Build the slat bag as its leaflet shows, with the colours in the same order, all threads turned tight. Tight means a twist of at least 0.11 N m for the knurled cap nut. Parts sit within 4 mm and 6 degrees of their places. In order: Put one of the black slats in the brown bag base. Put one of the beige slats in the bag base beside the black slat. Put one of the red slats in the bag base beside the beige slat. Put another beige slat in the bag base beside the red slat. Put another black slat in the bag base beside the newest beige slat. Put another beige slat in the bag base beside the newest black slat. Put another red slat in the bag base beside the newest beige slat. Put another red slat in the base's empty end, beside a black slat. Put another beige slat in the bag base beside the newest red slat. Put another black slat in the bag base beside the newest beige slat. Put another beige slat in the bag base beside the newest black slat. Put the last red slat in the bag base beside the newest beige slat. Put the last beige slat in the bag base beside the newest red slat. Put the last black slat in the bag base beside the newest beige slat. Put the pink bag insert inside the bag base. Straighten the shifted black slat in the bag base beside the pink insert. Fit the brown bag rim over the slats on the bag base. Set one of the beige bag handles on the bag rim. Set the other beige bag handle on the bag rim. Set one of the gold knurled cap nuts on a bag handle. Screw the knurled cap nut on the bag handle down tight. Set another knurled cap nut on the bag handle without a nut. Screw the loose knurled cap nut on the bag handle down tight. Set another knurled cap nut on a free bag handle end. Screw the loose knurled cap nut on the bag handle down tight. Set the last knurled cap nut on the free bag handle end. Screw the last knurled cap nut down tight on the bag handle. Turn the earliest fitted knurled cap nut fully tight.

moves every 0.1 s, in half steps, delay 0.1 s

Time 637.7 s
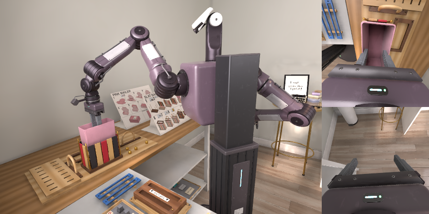C516 R654639576540573555581500441110e664580464 L417587470500600500428500569044e475481503

L502574498
L502564498
L502550498
L502532498
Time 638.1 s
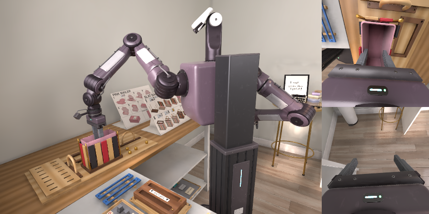C516 R654639576540573555581500441110e664580464 L417602469500600500428500569044e466488504

L502520498
hold
hold
hold
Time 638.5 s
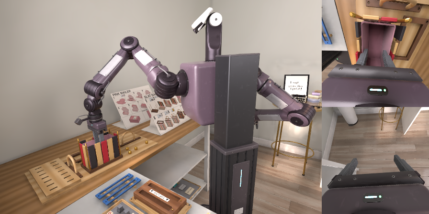C516 R654639576540573555581500441110e664580464 L417608469500600500428500569043e463491505

hold
L502498500500500500490
hold
hold
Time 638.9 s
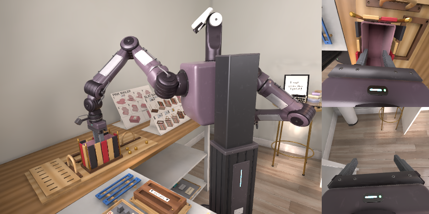C516 R654639576540573555581500441110e664580464 L417608469500600500428500569044e463491505

hold
L500500498
hold
L500494498
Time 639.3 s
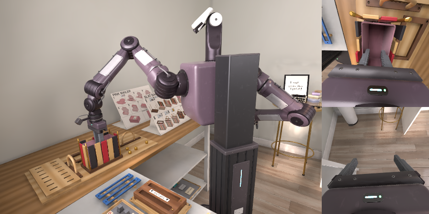C516 R654639576540573555581500441110e664580464 L417608470500600500428500569034e463491505

L502482498
L502468500
L502454500e524472493
L506450494
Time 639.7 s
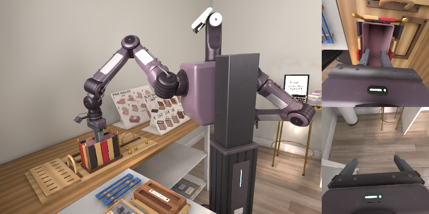C516 R654639576540573555581500441110e664580464 L416605470500600500428500569034e465489505

L513464485
L523482477
L533494471
L533504469
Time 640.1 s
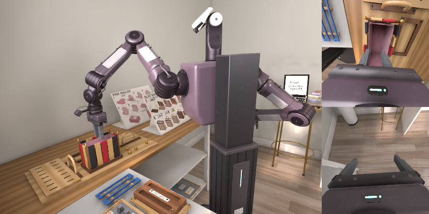C516 R654639576540573555581500441110e664580464 L419597467500600500428500569034e470484504

L523516479
L508522490
L496518502
L488508510
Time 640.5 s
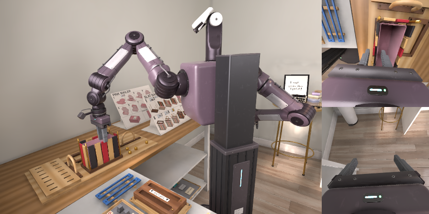C516 R654639576540573555581500441110e664580464 L424600463500600500428500569034e468486504

L488500512
L490498508
hold
hold
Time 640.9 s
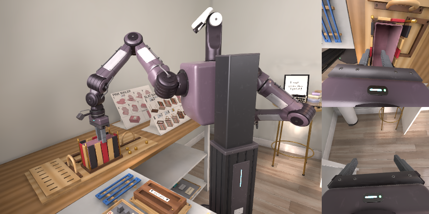C516 R654639576540573555581500441110e664580464 L421601465500600500428500569034e468486504

hold
hold
hold
hold
L502490498
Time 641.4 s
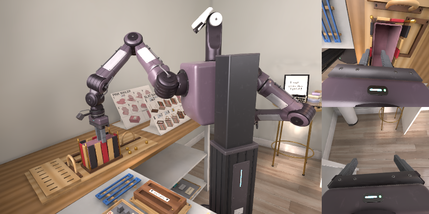C516 R654639576540573555581500441110e664580464 L421601465500600500428500569034e468486504

L502482496
L502478498
L502478500
L500482500
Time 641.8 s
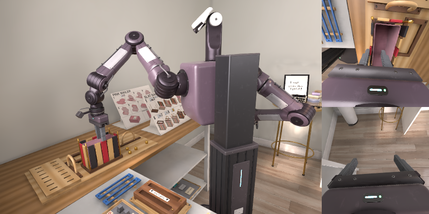C516 R654639576540573555581500441110e664580464 L421598465500600500428500569034e469485504

L498488500
hold
hold
hold
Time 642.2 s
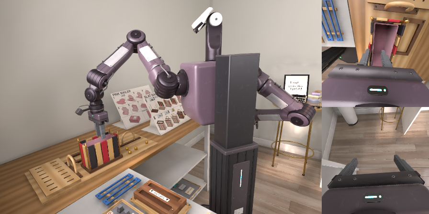C516 R654639576540573555581500441110e664580464 L421596465500600500428500569034e471484504

hold
L516502499
L530508501
L528520501
L516528501
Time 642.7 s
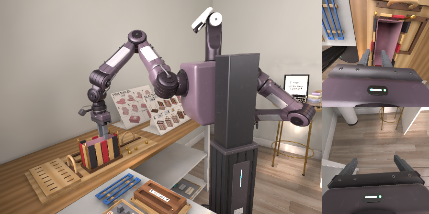C516 R654639576540573555581500441110e664580464 L425597466500600500428500569034e472484505

L502524504
L492512508
L488502508
L490498508
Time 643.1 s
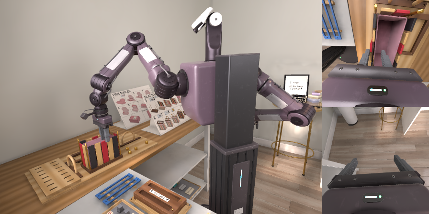C516 R654639576540573555581500441110e664580464 L425601467500600500428500569034e471486506

hold
hold
L500500498
hold
hold
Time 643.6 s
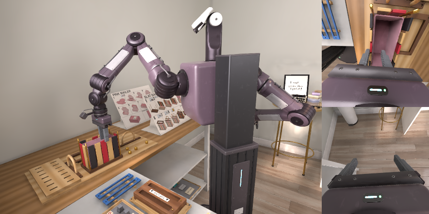C516 R654639576540573555581500441110e664580464 L424601468500600500428500569034e470486506

hold
L504498496
L506496494
L504482496
L500468498
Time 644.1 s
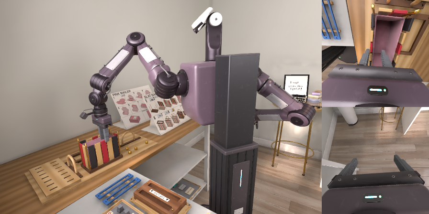C516 R654639576540573555581500441110e664580464 L424601468500600500428500569034e471486506

L492464498
L480470497
L456484492
L430494489e457504470
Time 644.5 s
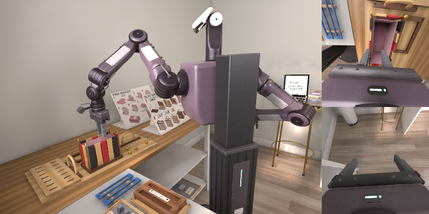C516 R654639576540573555581500441110e664580464 L421594467500600500428500569034e473483505

L413500487e446508460
L411502487
L432504489
L456510494
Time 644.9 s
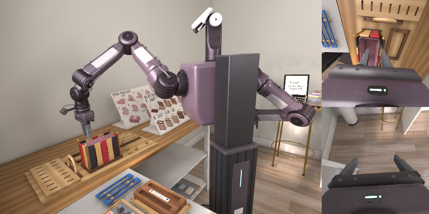C516 R654639576540573555581500441110e664580464 L403594465501600500428500569034e462485498

L480526497
L498538498
L508528494
L512512490
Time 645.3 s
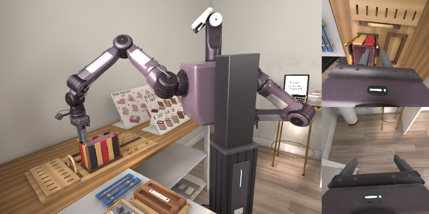C516 R654639576540573555581500441110e664580464 L399600465501600500428500569034e456489495

L514502487
L514498487
hold
L504498498
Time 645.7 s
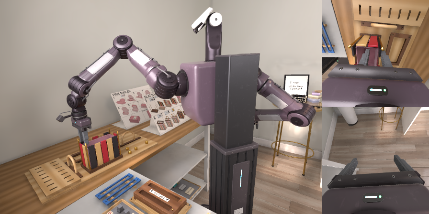C516 R654639576540573555581500441110e664580464 L401601462500600500428500569034e456490495

hold
hold
hold
hold
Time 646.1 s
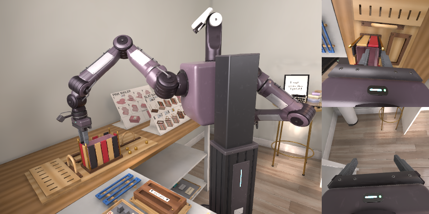C516 R654639576540573555581500441110e664580464 L401601462500600500428500569034e456490495

L500500500
L498496502
L498482502
L500468500
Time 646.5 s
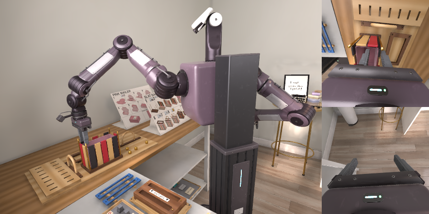C516 R654639576540573555581500441110e664580464 L401601463500600500428500569034e456490495

L508458502
L518454505
L539458517
L555464526
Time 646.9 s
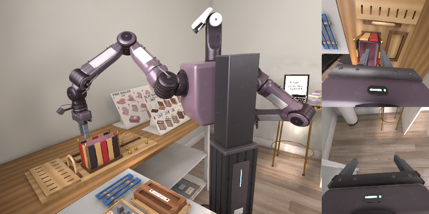C516 R654639576540573555581500441110e664580464 L403592464500600500428500569034e461486496

L557470526
L547476518
L528486509
L514494503
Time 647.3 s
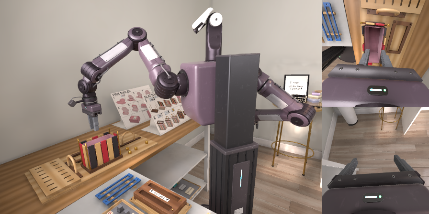C516 R654639576540573555581500441110e664580464 L414586469500600500428500569034e472481502

hold
hold
hold
L502498500500498500500
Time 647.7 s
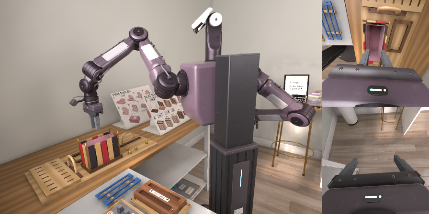C516 R654639576540573555581500441110e664580464 L415586469500600500428500569034e474481503

hold
L500498498500500500500
hold
L500500498
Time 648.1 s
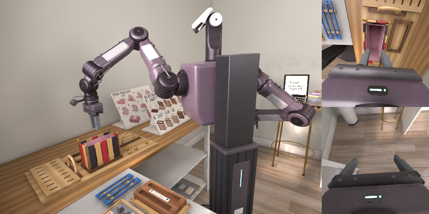C516 R654639576540573555581500441110e664580464 L415586470500600500428500569034e474481503

hold
hold
L486502495500500500490
L466506489
L443512482
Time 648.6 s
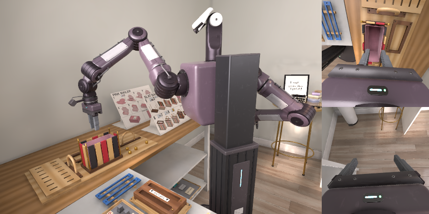C516 R654639576540573555581500441110e664580464 L413586469500600500428500569034e473481502

L429518479
L441532482
L462544489
L482546495
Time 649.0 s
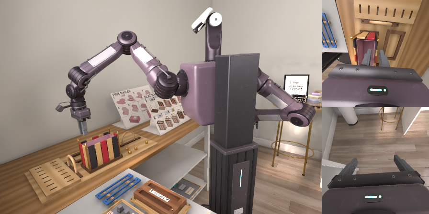C516 R654639576540573555581500441110e664580464 L400592465501600500428501569024e461485496

L496540498
L504530498
L504520500
L502510498
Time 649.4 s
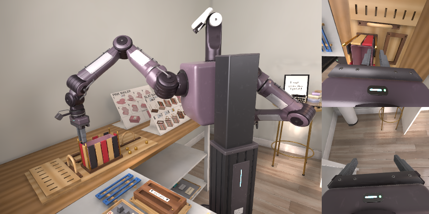C516 R654639576540573555581500441110e664580464 L398600465500600500428500569024e456490496

hold
hold
L502498500500500500476
hold
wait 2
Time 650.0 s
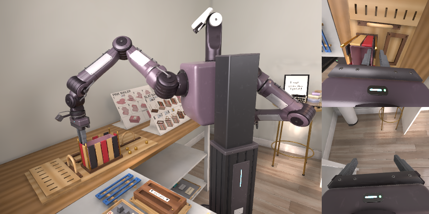C516 R654639576540573555581500441110e664580464 L398601465500600500428500569024e455491496

hold
hold
hold
hold
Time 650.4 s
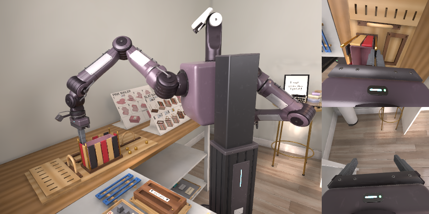C516 R654639576540573555581500441110e664580464 L398601465500600500428500569005e455491496

hold
hold
L502498498500500502510
L502498498500500502507
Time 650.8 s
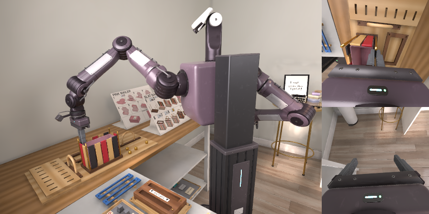C516 R654639576540573555581500441110e664580464 L398601465500600500428500569005e455491496

hold
hold
hold
L502490500
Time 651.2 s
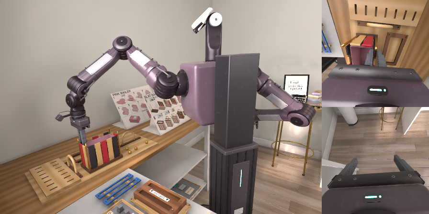C516 R654639576540573555581500441110e664580464 L398601465500600500428500569012e455491496

L502476500500500500518
L502466500
L504462498
L504470498
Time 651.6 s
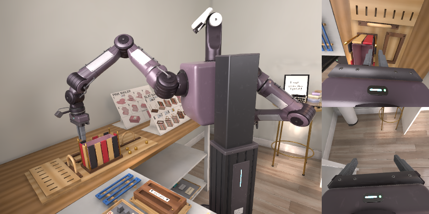C516 R654639576540573555581500441110e664580464 L398596465500600500428500569024e457489496

L500482498
L500492498
hold
hold
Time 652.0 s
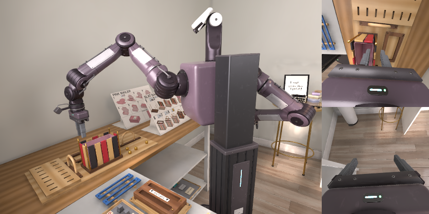C516 R654639576540573555581500441110e664580464 L398593465500600500428500569030e459487496

hold
hold
hold
hold
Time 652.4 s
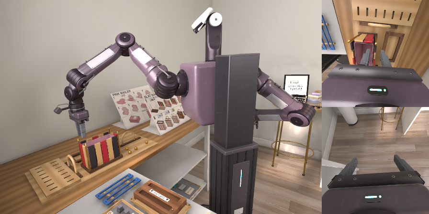C516 R654639576540573555581500441110e664580464 L398593465500600500428500569030e459487496

hold
L494494512
L487492527
L476496545
L466506559500502500500
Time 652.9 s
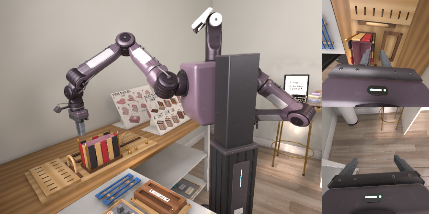C516 R654639576540573555581500441110e664580464 L396592468500600500428500569030e459487496

L462526561
L466546555500502500500
L474570545
L479586535502502500500
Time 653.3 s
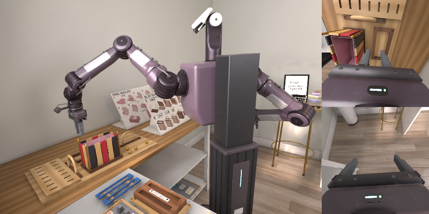C516 R654639576540573555581500441110e664580464 L389598481500600499429501570030e455492496

L487592523
L492588512500502502500
L498568504500502502500
L502546502
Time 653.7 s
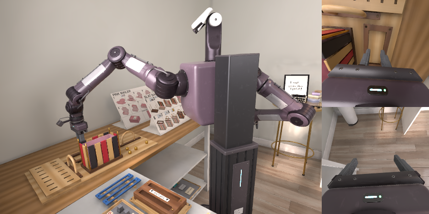C516 R654639576540573555581500441110e664580464 L385618487501600500429501571030e447504498

L502524500
L502510500
L502502498
hold
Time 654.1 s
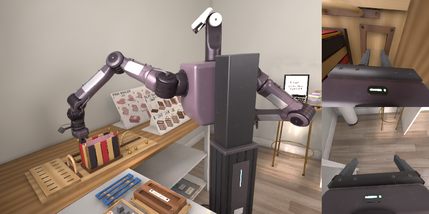C516 R654639576540573555581500441110e664580464 L385625487500600500430500571030e445509498

hold
hold
L502506500
L504516500500502500500
L504526498
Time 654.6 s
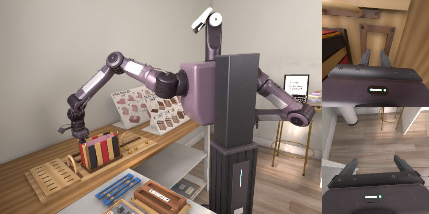C516 R654639576540573555581500441110e664580464 L385626487500600500430500571030e445509498

L502528498
L500522498
L502514500500500500517
L502506500
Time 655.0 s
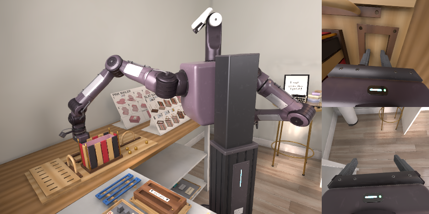C516 R654639576540573555581500441110e664580464 L385632487500600500430500572030e443513498

hold
hold
hold
hold
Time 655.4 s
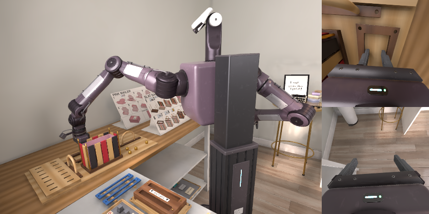C516 R654639576540573555581500441110e664580464 L385633487500600500430500572042e443514498

hold
hold
L502484500
L502466498
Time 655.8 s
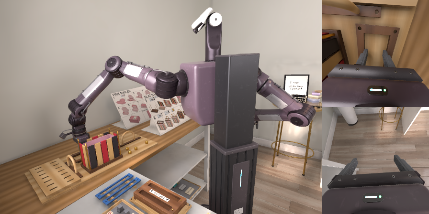C516 R654639576540573555581500441110e664580464 L385633487500600500430500572044e443514498

L504442498
L506420498
L510398496500498500500
L516386491e540424493
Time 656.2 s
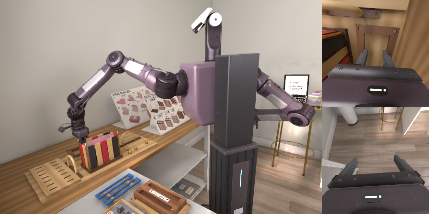C516 R654639576540573555581500441110e664580464 L385621487500600500430500572044e447506498

L523384485500498500500
L533390479
L543412472500498500500
L551436468
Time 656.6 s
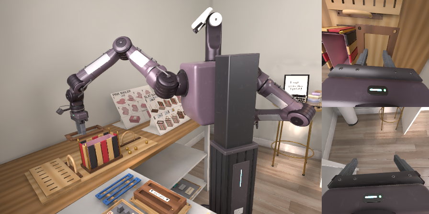C516 R654639576540573555581500441110e664580464 L390597484500600500429500571044e457490497

L561464464
L568484457500498498500
L574498453
L576508453500498500500
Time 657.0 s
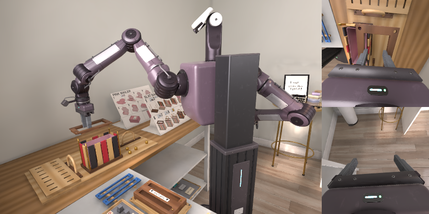C516 R654639576540573555581500441110e664580464 L403588477500600500428500570044e468482499

L559516464
L535518477
L516516487
L504510496
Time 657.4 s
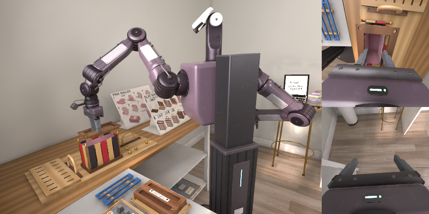C516 R654639576540573555581500441110e664580464 L415591469500600500428499569044e472482502

L500504498
hold
hold
hold
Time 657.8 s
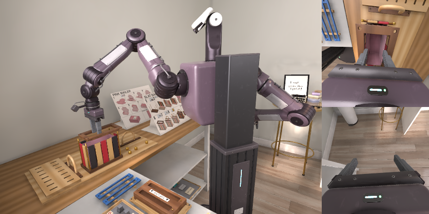C516 R654639576540573555581500441110e664580464 L416592468500600500428500569044e471482503

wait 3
L500500498
L496500494
L494500492
L494500490
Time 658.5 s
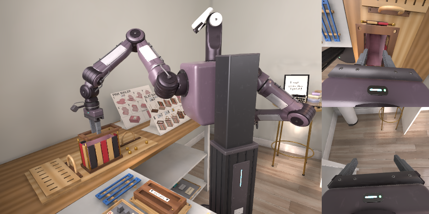C516 R654639576540573555581500441110e664580464 L415592468500600500428500569044e470483502

L494502490
L492502490
L492500492
L496504494
